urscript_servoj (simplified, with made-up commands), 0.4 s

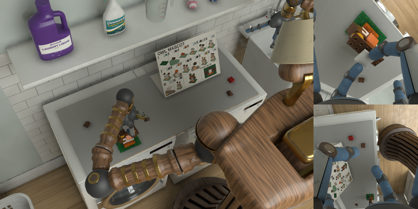R joints 90 96 -75 124 104 -99 -92, 473 -475 439, 0 0 -100, -62 79 0, 44, tips 0 -32 179, 143 0 160, 0 32 179, -145 0 158. L joints 79 72 -100 123 69 -92 44, 521 377 159, 0 0 -100, -100 4 0, 25, tips 0 22 162, 123 0 174, 0 -23 162, -122 0 174. Torso joints 462. Base. Camera -266 741 1674, 46 -32 -83, -50 -86 5
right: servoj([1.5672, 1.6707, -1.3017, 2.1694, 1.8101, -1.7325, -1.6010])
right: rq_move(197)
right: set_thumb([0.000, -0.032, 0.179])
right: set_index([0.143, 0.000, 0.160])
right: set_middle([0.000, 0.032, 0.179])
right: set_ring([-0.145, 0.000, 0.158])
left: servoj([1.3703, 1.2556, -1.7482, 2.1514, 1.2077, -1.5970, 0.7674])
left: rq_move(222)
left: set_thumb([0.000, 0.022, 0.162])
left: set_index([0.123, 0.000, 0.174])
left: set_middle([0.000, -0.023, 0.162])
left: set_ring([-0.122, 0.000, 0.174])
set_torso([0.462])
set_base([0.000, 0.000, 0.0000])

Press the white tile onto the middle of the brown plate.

right: servoj([1.5675, 1.6713, -1.3014, 2.1704, 1.8097, -1.7325, -1.6002])
right: rq_move(198)
right: set_index([0.147, 0.000, 0.157])
right: set_ring([-0.147, 0.000, 0.158])
left: servoj([1.3748, 1.2490, -1.7627, 2.1443, 1.1993, -1.5935, 0.7571])
left: rq_move(241)
left: set_thumb([0.000, 0.020, 0.161])
left: set_middle([0.000, -0.019, 0.159])
left: set_ring([-0.121, 0.000, 0.174])
set_base([0.000, 0.000, -0.0001])
